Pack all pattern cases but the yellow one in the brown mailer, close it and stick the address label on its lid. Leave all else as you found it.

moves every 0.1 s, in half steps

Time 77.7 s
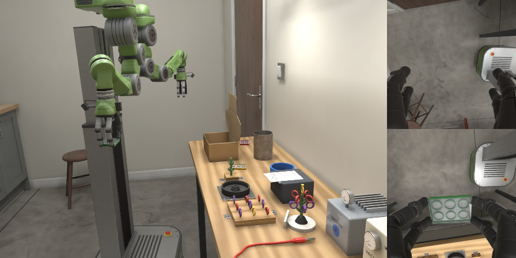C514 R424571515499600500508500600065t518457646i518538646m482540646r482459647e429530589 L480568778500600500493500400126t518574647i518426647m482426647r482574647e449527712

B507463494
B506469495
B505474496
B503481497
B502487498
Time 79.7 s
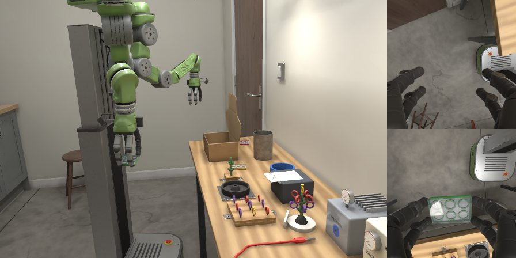C514 R450579485496600506507494600065t518457646i518538646m482539646r482459647e432533554 L503575740499600501471500404090t518556647i518450647m482450647r482550647e456533683

R601526498511496506500e533492454 L566526431498526499500t500492500i500504500m500504500r500496500
R600524515513496506500e535488463 L566526431498526499500t500491500i500503500m500503500r500497500
R597522531513496504500e536490473 L568526431498528499500t500499500i500506500m500506500r500494500
R593520544512498502500e534490485 L568526431498532499500t500489499i500525496m500525496r500475496
R586520559510498501500 L568526431498534499500t500499500i500500499m500500499r500500499
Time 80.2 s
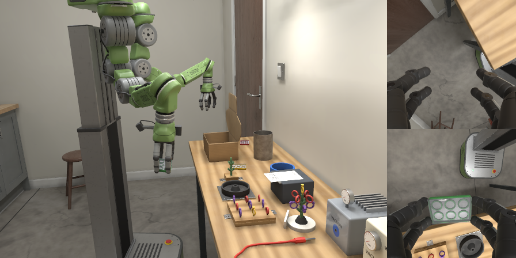C514 R477586491489598518505482598065t518457646i518538646m482539646r482459647e442530544 L522583720498600500447499415067t518545647i518463646m482463646r482537646e461537678

R582516568510498501500 L567526433498534499500t500499499i500493500m500493500r500507500
R572516577508498500500e521502513 L567526433498536499500t500502500e533498489
R568512582506498500500 L567526433499538497500
R563514587506498500500 L567528433497540497500
R558512588504498499500 L567528435496540499500
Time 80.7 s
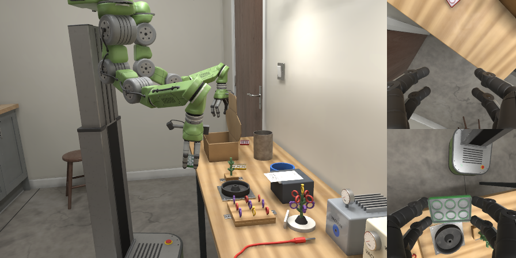C514 R497590512486596524503476597065t518457646i518538646m482539646r482459647e448532548 L542591702497600500421497439072t518544647i518456646m482456646r482544646e472537675

R555510591503498497500 L567526433499542497500
R552510594501498496500 L566526431499546497500
R547508597501498496500 L563524427499548497500
R543506597499498496500 L559522424497550495500
R540506599500498494500 L551520418497554495500
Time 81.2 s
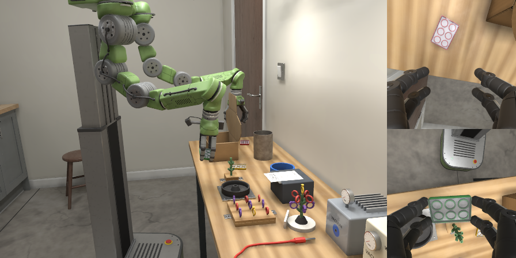C514 R511593538488596524500476597065t518457646i518538646m482539646r482459647e449537555 L560598682497600500402497478072t518544647i518456646m482456646r482544646e485535670

R538504600498498493500 L543520417499554496500
R533502601498498493500 L529528427499550496500
R531502602496498492500 L519536441499542496500
R528500605494498492500 L509536465499524497500
R523498606494498492500e503508524 L502528486499510497500
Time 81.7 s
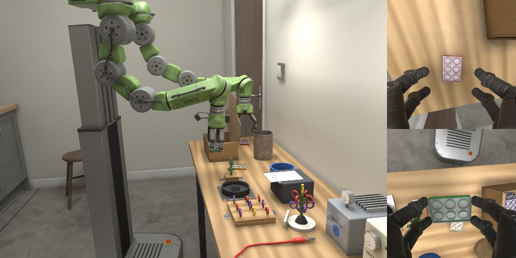C514 R521594565492598519497481598065t518457646i518538646m482539646r482459647e449543562 L568607664499600500402499518072t518544647i518456646m482456646r482544646e492533663

R519498607494500492500e505506525 L499516497
R516496610493500489500e507512525 Le502494501
R512496609491498489500
R508494607491498489500
R504496608490498491500
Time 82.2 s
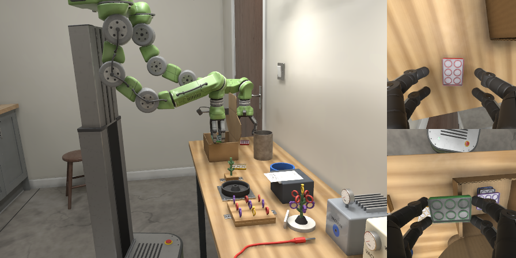C514 R525594595500599510494490599065t518457646i518538646m482539646r482459647e451544570 L568609664500600500402500520072t518544647i518456646m482456646r482544646e492533663

R502496606490498491500
R500498599490498491500
R498500587492498491500
R499504563496498492500
R499508537497498495500
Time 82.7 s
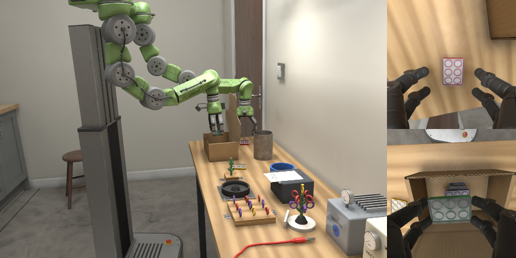C514 R526594619508600501492500600065t518457646i518538646m482539646r482459647e455544580 L568609664500600500402500520072t518544647i518456646m482456646r482544646e492533663

R499504516
hold
hold
L498498499
hold
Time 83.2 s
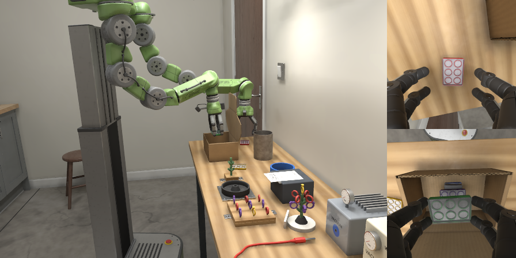C514 R526595621509600501491500600065t518457646i518538646m482539646r482459647e456544581 L568609664500600500402500520072t518544647i518456646m482456646r482544646e492533663

hold
hold
R496498499 L497498501
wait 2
R498498499
hold
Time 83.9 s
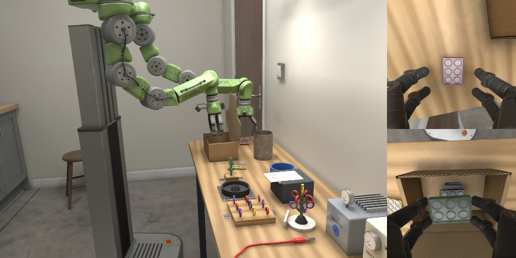C514 R526595622509600501491500600065t518457646i518538646m482539646r482459647e456544581 L568609664500600500402500520072t518544647i518456646m482456646r482544646e492533663

R504502501 L496506499
R513512504 L496518501
R517526505 L494528505500498500500
R517542505 L494536506
R511552504 L494538505
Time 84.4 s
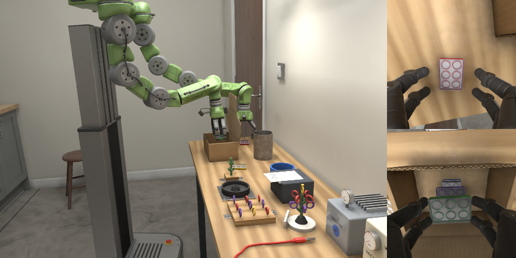C514 R530602623508600500491500600065t518457646i518538646m482539646r482459647e459544582 L567617666500600500402500519072t518544647i518456646m482456646r482544646e492534664

R503550499 L496530501
R499540497 L496526501
R497528497 L496522499
R496520499 L496516499
R498516499
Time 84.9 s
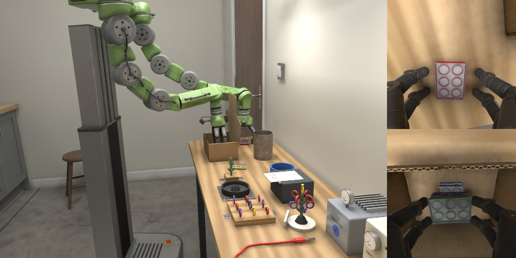C514 R530612623508600501491500600065t518457646i518538646m482539646r482459647e459546582 L567623666500600500402500519072t518544647i518456646m482456646r482544646e494535664

R498510499
L496500499502500501500
hold
hold
Rt500503500i500493500m500492500r500510499 Lt500494500i500506500m500506500r500494500
Rt500501500i500499500m500499500r500501500 Lt500489500i500512500m500512500r500488500
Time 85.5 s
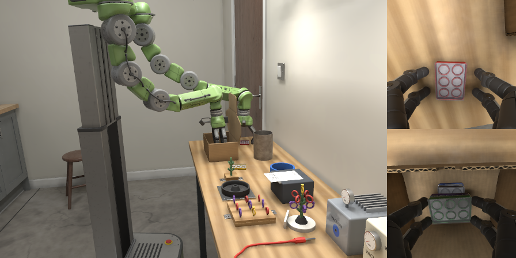C514 R530613623509600501491500600066t518457646i518539646m482540646r482459647e459546582 L567623666500600500402500519070t518543647i518456646m482457646r482543646e494534664

Rt500499500i500501500m500501500r500499500 Lt500488500i500512500m500512500r500488500
Rt500498500i500501500m500501500r500499500 Lt500488500i500512500m500512500r500488500
Rt500498500i500502500m500502500r500498500 Lt500498500i500503500m500503500r500497500
Rt500497500i500502500m500503500r500498500 Lt500495499i500508499m500508499r500492499
Rt500495500i500508500m500507500r500494500 L496500499t500491497i500515497m500514497r500487497
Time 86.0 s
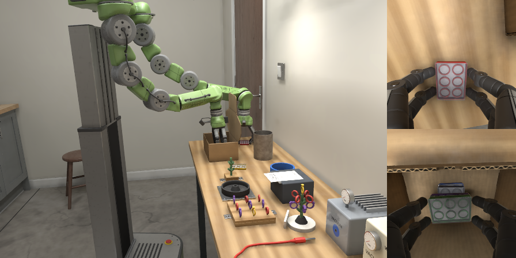C514 R530612623509600501491500600071t518454646i518541646m482543647r482456647e459546582 L567623666500600500402500519048t518531647i518467646m482468646r482532646e494534664

Rt500497500i500508500r500495500 Lt500488497i500517496m500517496r500484496
hold
hold
hold
hold
R499482497 L496480499
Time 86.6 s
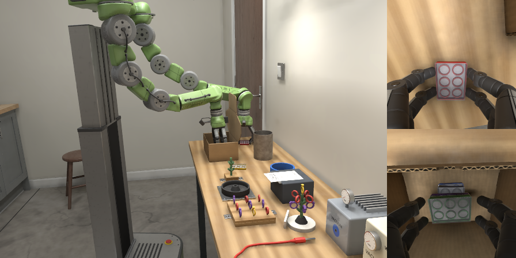C514 R530612623509600501491500600082t518451646i518549646m482548647r482451647e459546582 L567623666500600500402500519045t518529646i518468646m482469646r482530646e494534664

R497464497 L497460501
R489442494 L499434502
R481428486 L496414505498502499500
R461438463 L494398511499510497500
R443454440497500501500 L491392514499516497500
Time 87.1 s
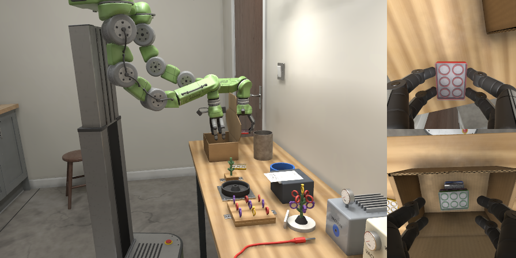C514 R526598619509600501491500600082t518451646i518549646m482548647r482451647e454546579 L567605667501600500402501522045t518529646i518468646m482469646r482530646e489534665

R433470427 L485390514498522499500
R430482422497500501500 L479392514498526499500
R431492420 L468396515498530499500
R432498422500500500500 L454402513498534499500
R436502430 L435414507499540497500
